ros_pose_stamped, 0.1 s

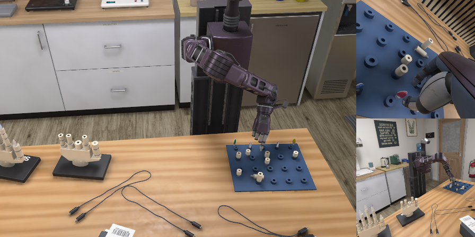R 420 80 919, 0 0 -100, 94 -34 0, 11, tips 13 22 105, 13 56 105, 5 37 62, -8 34 55, -18 32 50. Base. Camera 1408 -350 1877, -77 7 -63, 9 100 0
pose: {position: {x: 0.4204, y: 0.0803, z: 0.9192}, orientation: {x: 0.818, y: 0.575, z: 0.001, w: 0.000}}
gripper: {position: 0.0113}
thumb: {thumb_x: 0.0126, thumb_y: 0.0225, thumb_z: 0.1047}
index: {index_x: 0.0126, index_y: 0.0561, index_z: 0.1053}
middle: {middle_x: 0.0052, middle_y: 0.0368, middle_z: 0.0625}
ring: {ring_x: -0.0081, ring_y: 0.0338, ring_z: 0.0552}
little: {little_x: -0.0179, little_y: 0.0323, little_z: 0.0501}
base: {forward: 0.0000, left: 0.0000, turn_left: 0.000}

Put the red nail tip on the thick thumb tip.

pose: {position: {x: 0.4211, y: 0.0799, z: 0.8999}, orientation: {x: 0.818, y: 0.575, z: 0.001, w: 0.000}}
gripper: {position: 0.0034}
thumb: {thumb_x: 0.0126, thumb_y: 0.0285, thumb_z: 0.1047}
index: {index_x: 0.0126, index_y: 0.0518, index_z: 0.1052}
middle: {middle_x: 0.0049, middle_y: 0.0368, middle_z: 0.0628}
ring: {ring_x: -0.0089, ring_y: 0.0339, ring_z: 0.0553}
little: {little_x: -0.0177, little_y: 0.0322, little_z: 0.0501}
base: {forward: -0.0001, left: 0.0002, turn_left: 0.000}
